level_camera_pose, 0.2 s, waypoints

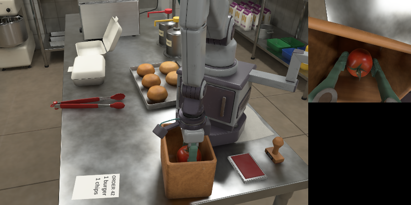R 89 540 561, 2 100 4, -7 -4 100, 58. Camera 1509, 0 55 84, 100 1 0
R522635390502600504493496600058

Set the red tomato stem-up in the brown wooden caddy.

R522641390501600502493498600055
